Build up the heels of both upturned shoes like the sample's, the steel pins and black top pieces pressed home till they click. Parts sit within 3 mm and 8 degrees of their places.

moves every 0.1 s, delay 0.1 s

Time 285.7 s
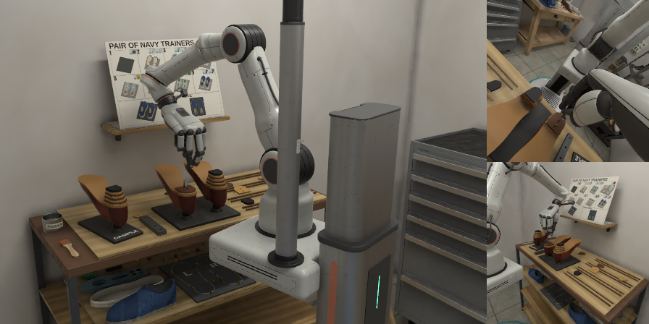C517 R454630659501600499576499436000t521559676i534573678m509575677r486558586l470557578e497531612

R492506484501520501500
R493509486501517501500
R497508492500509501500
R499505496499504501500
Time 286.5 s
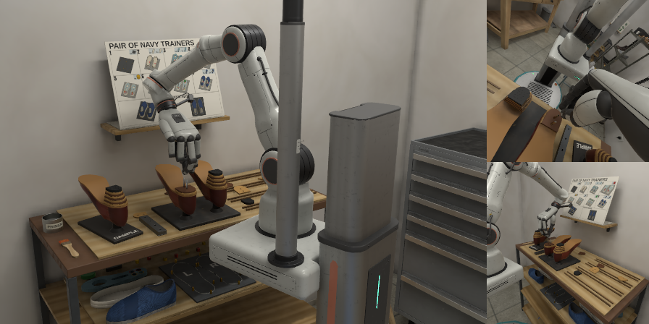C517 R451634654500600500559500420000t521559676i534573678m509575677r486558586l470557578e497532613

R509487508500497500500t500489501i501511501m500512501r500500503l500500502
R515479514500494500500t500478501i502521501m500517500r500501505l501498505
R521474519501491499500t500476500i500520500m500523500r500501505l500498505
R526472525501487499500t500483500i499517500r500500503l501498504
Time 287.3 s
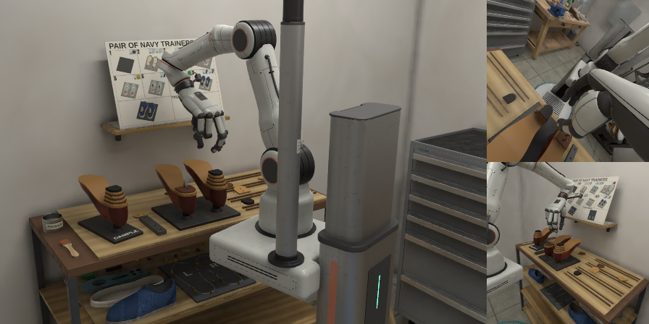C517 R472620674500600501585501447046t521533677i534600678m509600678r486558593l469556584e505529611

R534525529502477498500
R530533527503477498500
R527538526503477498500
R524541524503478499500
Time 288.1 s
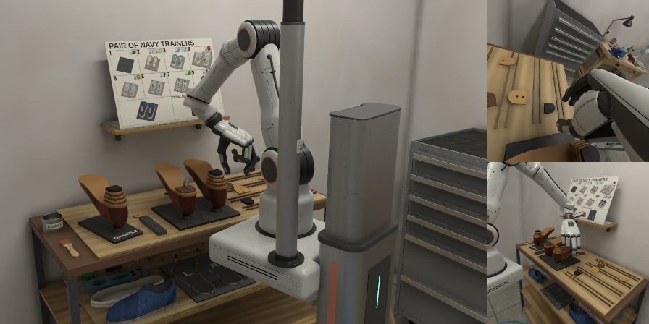C517 R493653698499600505599500512046t521533677i534600678m509600678r486557594l469556584e507529615

R514542527503479500500
R512540531503480501500
R510535534503481501500
R506525536503483500500
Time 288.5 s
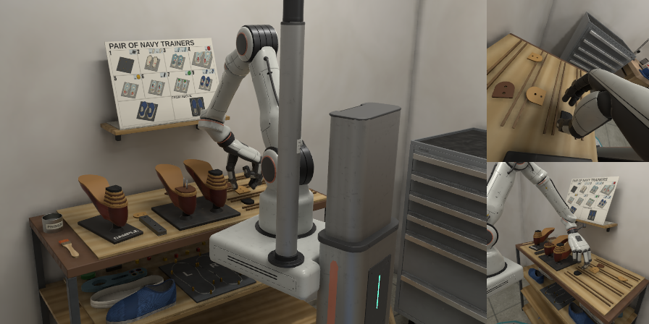C517 R499670712497600506591500542046t521533677i534600678m509600678r486557594l469556584e507534624

R501513535502486500500
R498502533502491500500
R496495529502494501500
R496497519
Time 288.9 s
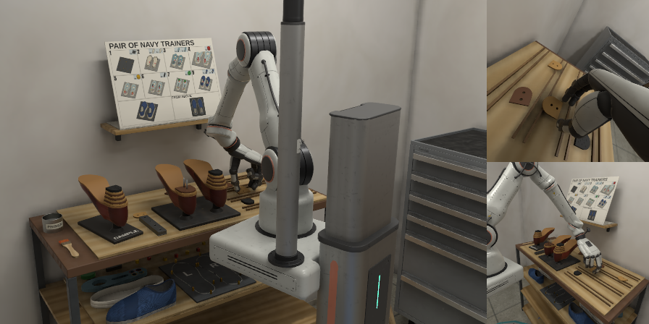C517 R498673726495600507583500556046t521533677i534600678m509600678r486557594l469556584e507538631

R498502509
hold
R499500500
hold
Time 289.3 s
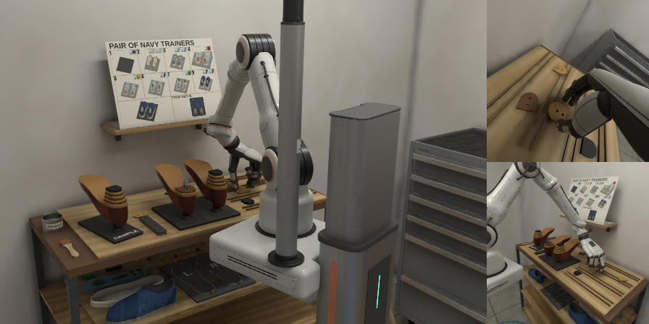C517 R497674729495600507583500556046t521533677i534600678m509600678r486557594l469556584e506539633

hold
R500501500501500501500
R499502502501500502500
R498503503500500504500
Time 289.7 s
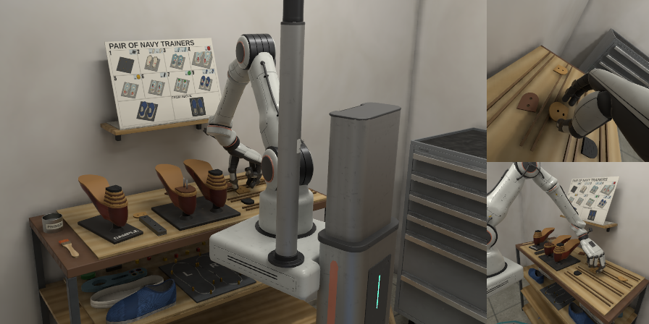C517 R497674729494599508583501556046t521533677i534600678m509600678r486557594l469556584e506539633

R498503503500500505500
R499504502
R499503500t500504500i500496500m500497500
R500502499t500507500i500494500m500494500
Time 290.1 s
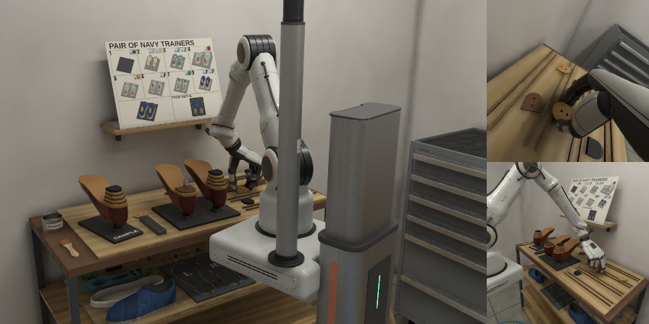C517 R496676731489599508583504556045t521533677i534600678m509600678r486557594l469556584e507540634

R500501499t500501500i500499500
Rt501505499i500497499m500498499r500500499
R500501499t501508498i499497499m500498498r500500497l501500497
Rr500500496
Rr500500496l501501496
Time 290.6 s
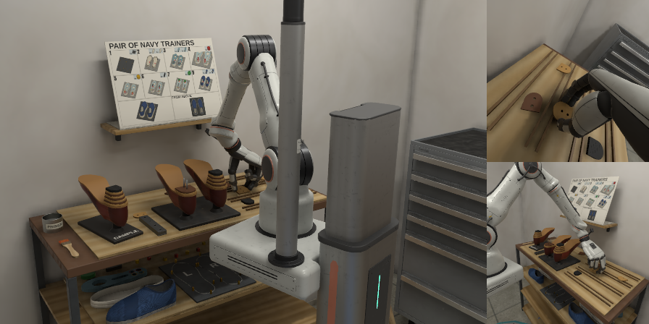C517 R496677731489599508583504556043t521534677i534598678m509598678r486557593l470556584e507540634

Rr500501496l500501497
hold
hold
R500500499
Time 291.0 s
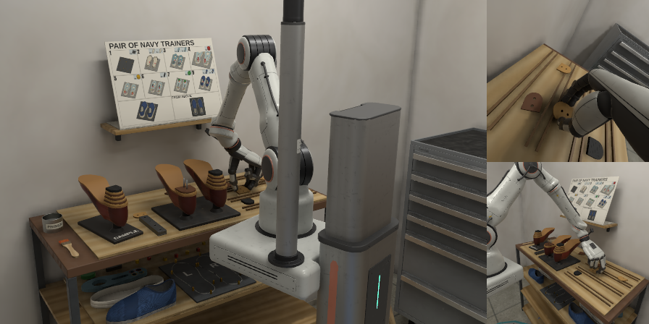C517 R496676731489599508583505556039t521538676i533598678m509598677r486558587l470557579e507540634

R500499499i500496499m500497499r500501498l501500499
hold
R501498498
R501497498m500498500
R501496499
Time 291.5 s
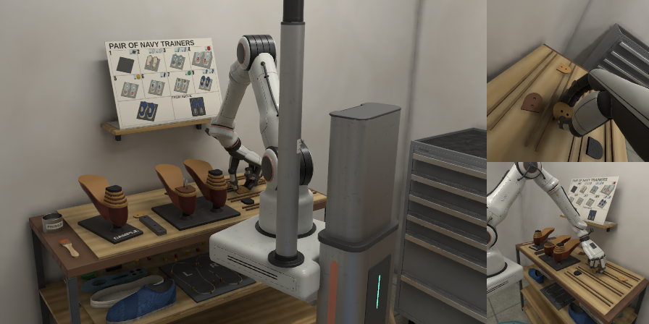C517 R496676730489599508583504556035t521540676i533596678m509596677r486559586l470557578e507539634

R500496499t500503500i500498500m500498500l500500499
R501495499t500504500i500498500r499500499l500501499
R501495499t500505499m500497499r499501498l500501498
R501496499t501506498i500498499r499501497l500501498
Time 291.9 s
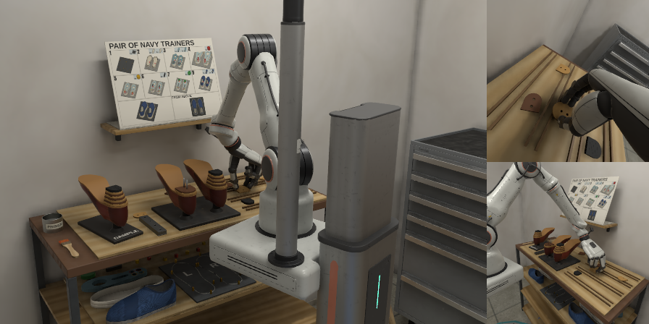C517 R496674730489599508583504556033t521541676i533593677m509596677r486559585l470557577e507539633

Rt501507498m500496499r500501497l500501497
Rt501507498i500498499r500501497
Rt501508498m499495498r500501497l500501498
Rl500501498
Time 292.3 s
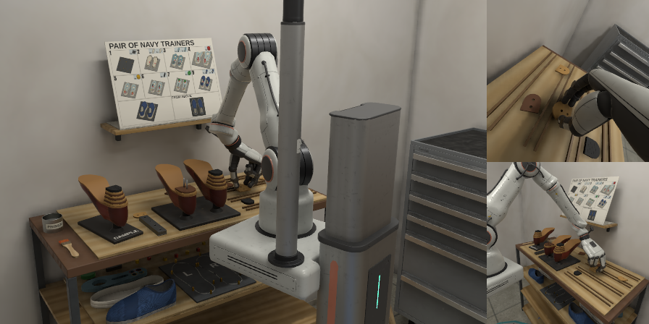C517 R496674730489599508583504556032t522541676i534592677m509597678r486560582l469559574e507539633

R502496497500498500500r500501498
R505493494500495500500
R509490487500490500500
R512488479500486500500
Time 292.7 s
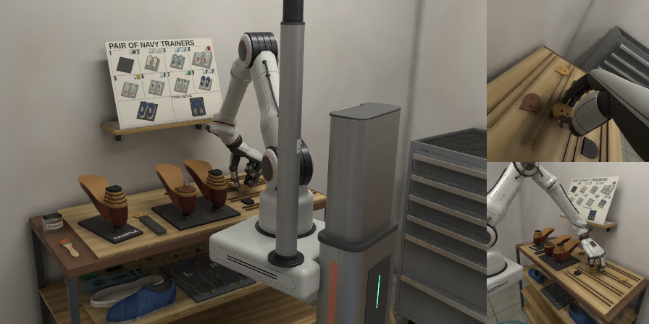C517 R497672729489599507579504561032t522541676i534593677m509597677r486561580l468560573e510535629

R512483470500480499500
R510477464500476499500
R505473464500474499500
R500472469500475499500
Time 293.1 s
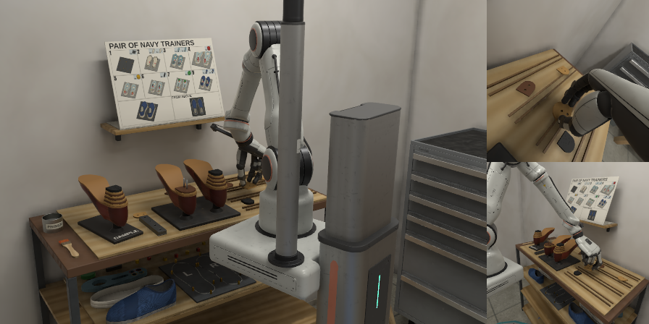C517 R502665717488599505560503580032t522541676i534593677m509597677r486561580l468560573e517528616

R496475476499478499500
R494479482499482499500
R494483487499486500500
R494485489499487500500
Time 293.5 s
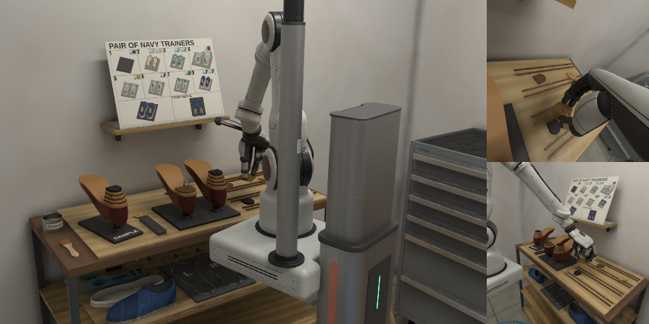C517 R500654705490599501528502596032t522541676i534593677m509597677r486561580l468560573e524522594

R494486491499489500500
R494488492499490500500
R493488492500490500500
R493488492500490500500
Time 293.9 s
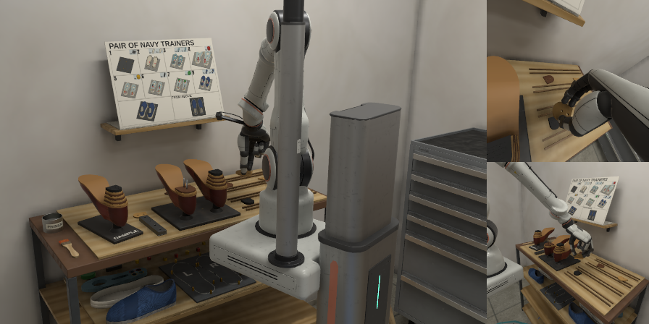C517 R498648701490600499511502599032t522541676i534593677m509597677r486561580l468560573e526522587

R493488493499490500500
R493489493499490500500
R492488493500490500500
R492487492500489500500
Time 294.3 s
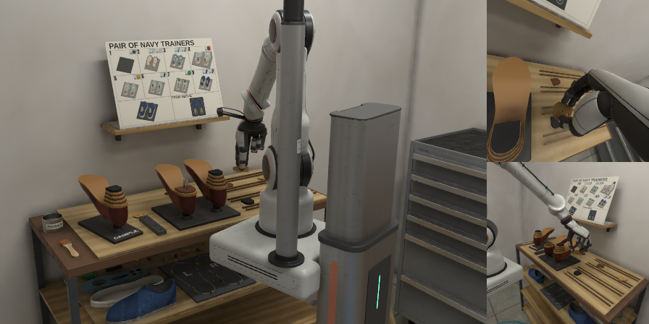C517 R495643698491600498498502600032t522541676i534593677m509597677r486561580l468560573e527522583

R492487492499488500500
R491486492500488500500
R490484491500487500500
R488483490499485500500
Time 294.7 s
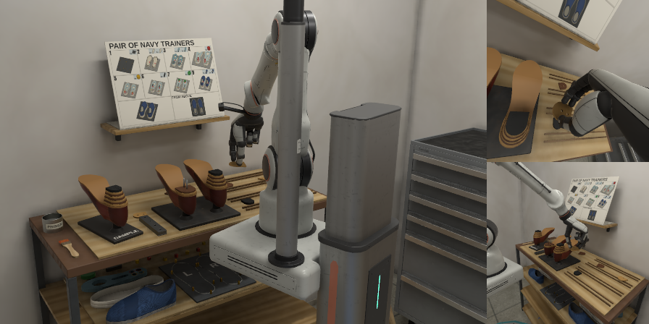C517 R491637694493600497478501597032t522541676i534593677m509597677r486561580l468560573e528522577

R486481490500483500500
R484479489500481500500
R482476487500478500500
R479475485500475500500
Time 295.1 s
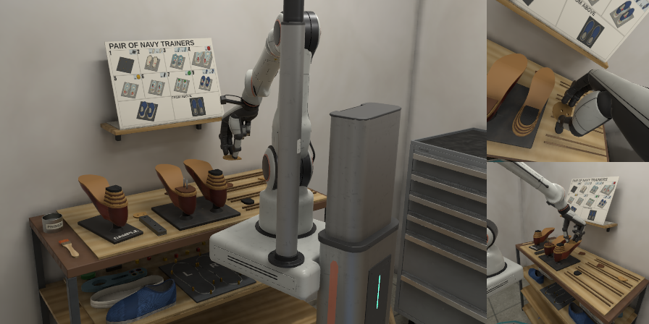C517 R486629690495600497456501590032t522541676i534593677m509597677r486561580l468560573e529523573

R476473484500473500500
R475472484500472500500
R474474483499472500500
R472476482499471500500
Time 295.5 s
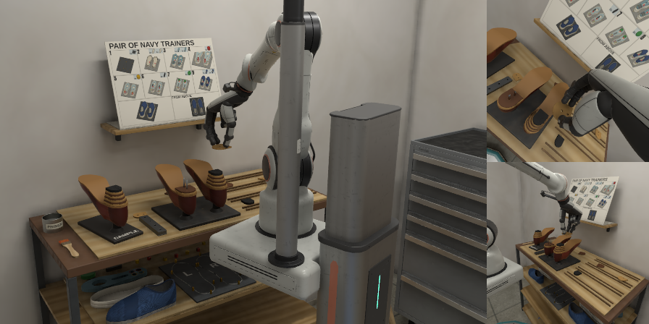C517 R476618683498600497425500566032t522541676i534593677m509597677r486561580l468560573e530523572

R472478481500471501500
R471481479500471501500
R471487477499472500500
R472494476499471500500
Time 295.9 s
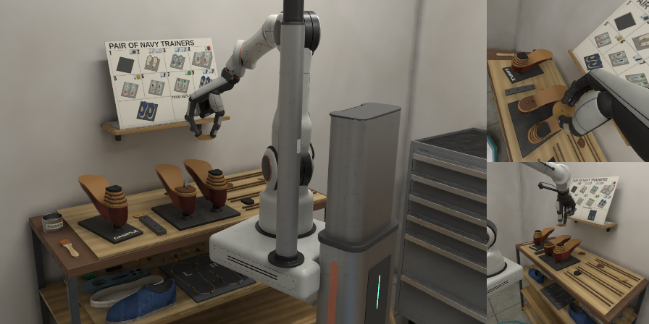C517 R464608675500600499404500527032t522541676i534593677m509597677r486561580l468560573e529522576

R475505474499471501500
R479517473499472501500
R485532475499472501500
R491542478500473500500
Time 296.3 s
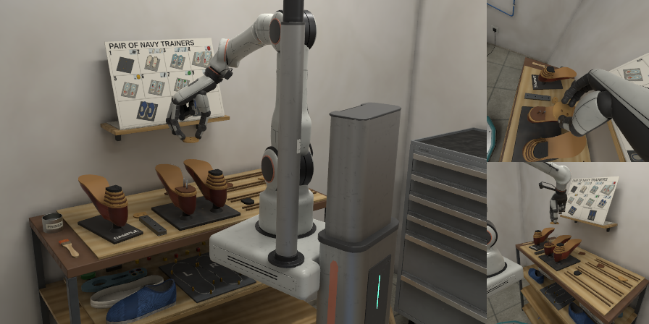C517 R451611663500600500402500478032t522541676i534593677m509597677r486561580l468560573e526522586

R496546483499477500500
R499544489499481501500
R501534495499488501500
R502521497500494500500
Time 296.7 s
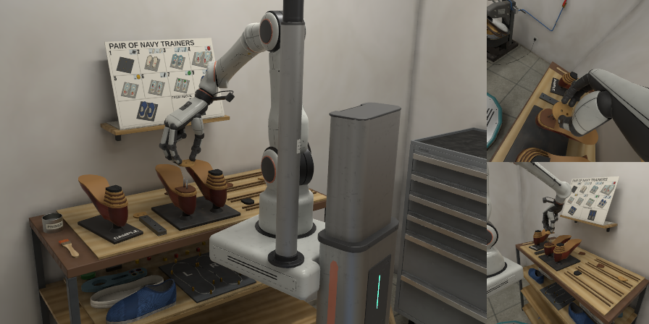C517 R449628657499600501414500450032t522541676i534593677m509597677r486561580l468560573e521523595

R502509498
R501502499
hold
hold
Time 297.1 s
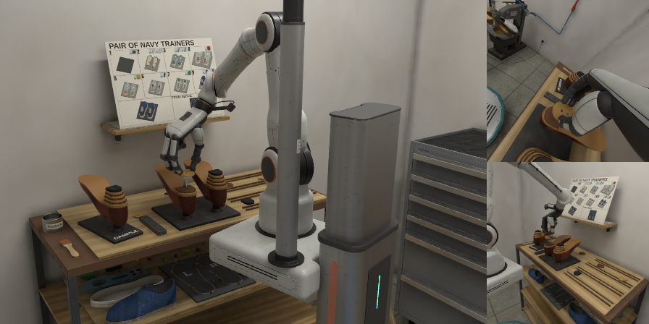C517 R450634656499600501416500445032t522541676i534593677m509597677r486561580l468560573e519523598

R502503500499499500500
R502507500499498500500
R502509500499498500500
R501508500
R500505500
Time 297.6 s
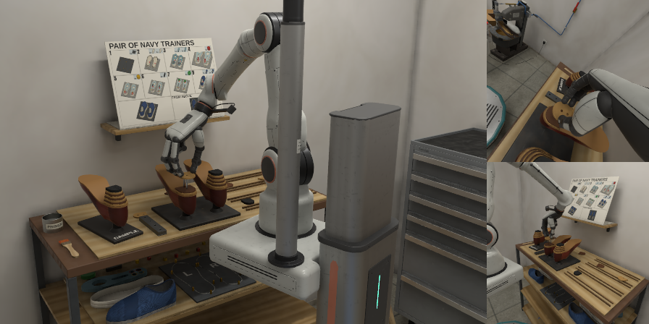C517 R450637656499600499418499443032t522541676i534593677m509597677r486561580l468560573e518524600

R500503500
R500502500
R500502500
R500504499
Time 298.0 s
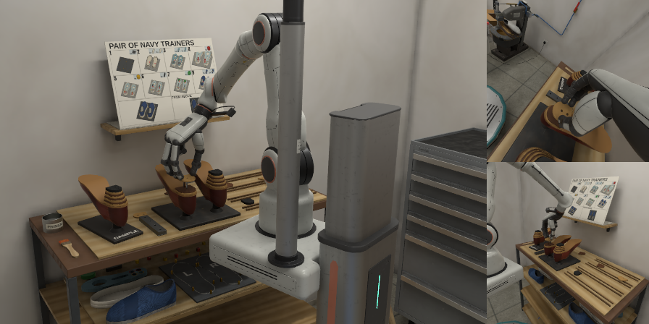C517 R450639656500600499418499443032t522541676i534593677m509597677r486561580l468560573e517524602

R501505499
hold
hold
hold
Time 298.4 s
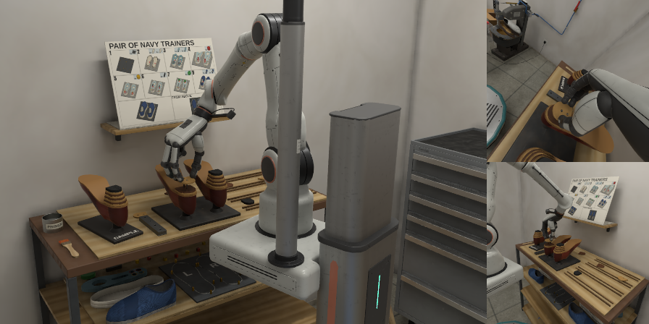C517 R450641656500600499418499443032t521541676i534593677m509597677r486561580l468560573e517524602

R500503500
R500507500
R501510499
R501510499
R501510500
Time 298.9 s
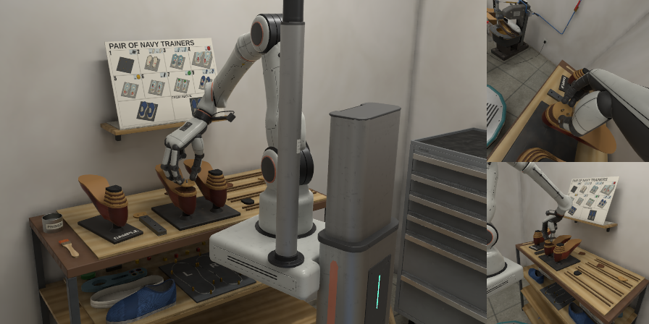C517 R450643656500600499418499443032t522541676i534593677m509597677r486561580l468560573e516524604

R500508500
Rt501503499i500501500m500497499r500499502l501499502
Rt500495500i500506501m500502500r500499505l501498504
Rt500490501i500509501m500505500r500497512l501497510
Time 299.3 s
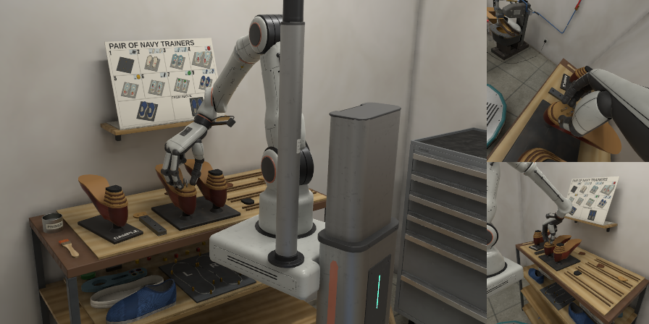C517 R450647656500600499418499443032t522541676i534593677m509597677r486560581l469559574e515525605

Rt499489501
Rt500493501
Rr500500503l501499503
Rr500500502
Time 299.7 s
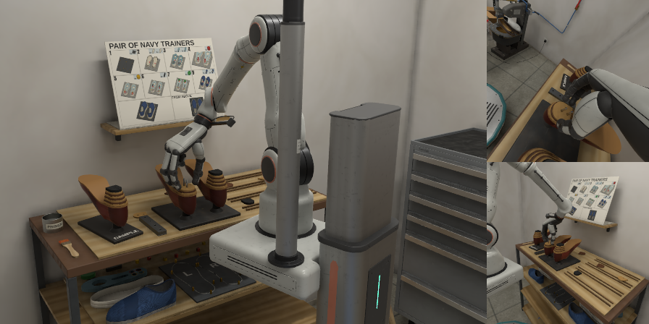C517 R450647656500600499418499443050t521531677i534602678m509602677r486557593l470556584e516525605

hold
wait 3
R501495500
R501489500
R501481500
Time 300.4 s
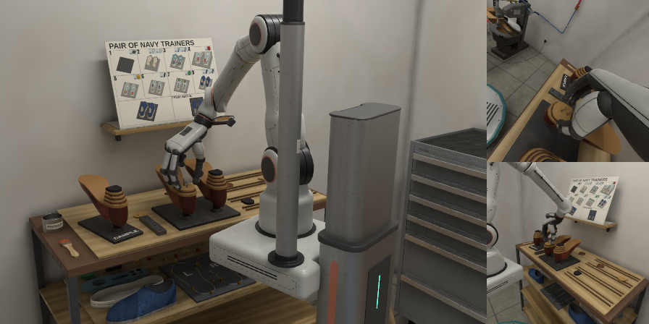C517 R450645656500600499418499443050t521531677i534602678m509602678r486557593l470555584e516525604

R501474499
R501470499
R500472499
R500479500
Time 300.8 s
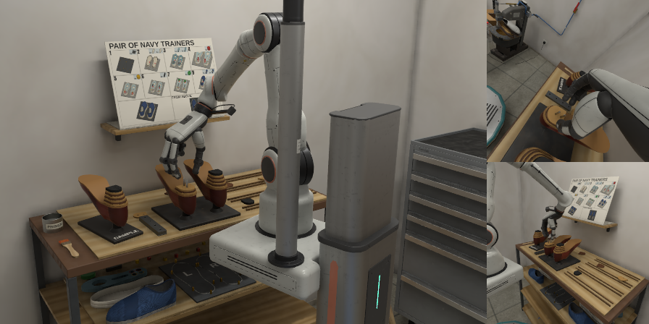C517 R450634656499600500418499443050t521531677i534602678m509602677r486557593l470555584e519523598

R501487500
R501494500
hold
hold
